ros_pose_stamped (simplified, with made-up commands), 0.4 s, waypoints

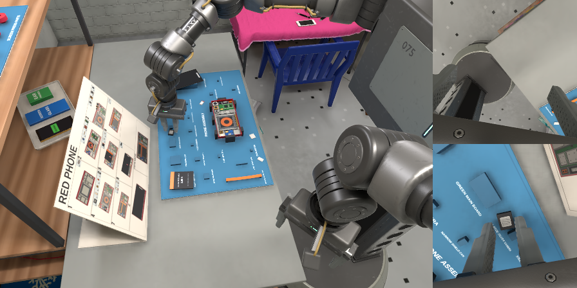R 616 -331 37, 0 0 -100, 93 -36 0, 25. L 401 190 245, 0 0 -100, 59 -81 0, 110. Base. Camera 623 349 836, -14 -58 -80, -97 23 0
right_pose: {position: {x: 0.6160, y: -0.3314, z: 0.0375}, orientation: {x: 0.825, y: 0.565, z: 0.001, w: 0.002}}
right_gripper: {position: 0.0250}
left_pose: {position: {x: 0.4012, y: 0.1896, z: 0.2449}, orientation: {x: -0.951, y: -0.308, z: -0.001, w: 0.001}}
left_gripper: {position: 0.1100}
base: {forward: 0.0000, left: 0.0000, turn_left: 0.000}

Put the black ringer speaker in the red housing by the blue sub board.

right_pose: {position: {x: 0.6176, y: -0.3315, z: 0.0221}, orientation: {x: 0.825, y: 0.565, z: 0.002, w: 0.001}}
left_pose: {position: {x: 0.4016, y: 0.1894, z: 0.2447}, orientation: {x: -0.951, y: -0.308, z: -0.001, w: 0.001}}
